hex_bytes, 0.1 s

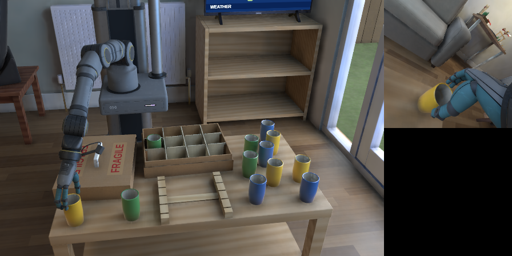R -361 711 821, 0 100 0, -24 0 -97, 61, tips 13 2 105, 18 76 105, 3 76 105. Base. Camera 1256, 0 49 87, 100 0 0

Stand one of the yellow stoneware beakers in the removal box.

7FF80681280080080058580281C8007FF7E08008007E2800800800800
